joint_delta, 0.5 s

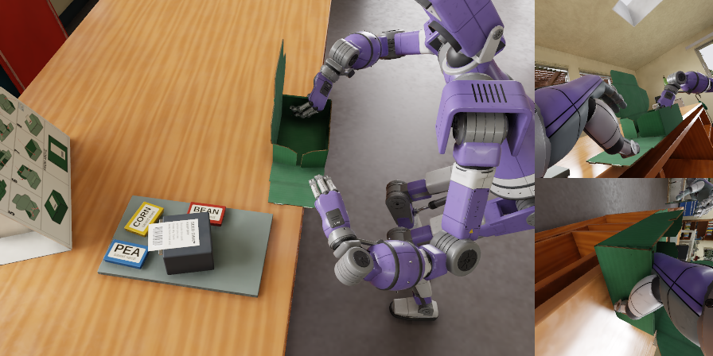R joints 72 49 -42 127 52 -65 -58, 523 -112 772, 73 -9 -68, -11 96 -25, 3, tips 17 37 124, 21 57 126, 4 54 125, -12 49 121. L joints 30 27 32 101 124 -86 -57, 415 263 817, 22 -85 -47, -40 36 -84, 62, tips 15 -8 124, 21 -85 125, 4 -86 125, -12 -86 122. Torso joints 256. Base. Camera 467 1089 1737, 8 -68 -73, -99 -14 2

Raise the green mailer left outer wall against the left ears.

R491503498499489511495497t498535481i499477489m501491495r501495498 L555496505300486369237501t500500500i501500500m500499500r500500500
